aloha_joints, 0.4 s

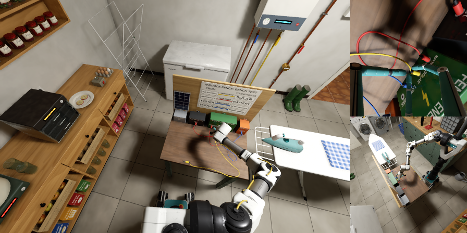R joints 51 49 -78 88 41 -57 61, 685 -349 846, 43 -8 -90, 88 -16 44, 19, tips 0 -13 167, 14 9 196, -14 9 195. Torso joints 487. Base. Camera 49 -6 2000, 56 4 -83, 6 -100 -1
[0.893, 0.861, -1.358, 1.541, 0.710, -0.997, 1.066, 0.11, 0.000, -0.013, 0.167, 0.014, 0.009, 0.196, -0.014, 0.009, 0.195, 0.487, 0.000, 0.000, 0.000]

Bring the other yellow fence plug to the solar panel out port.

[0.892, 0.863, -1.358, 1.542, 0.711, -0.996, 1.066, 0.15, 0.000, -0.013, 0.167, 0.019, 0.011, 0.200, -0.020, 0.012, 0.199, 0.487, 0.000, 0.000, 0.000]
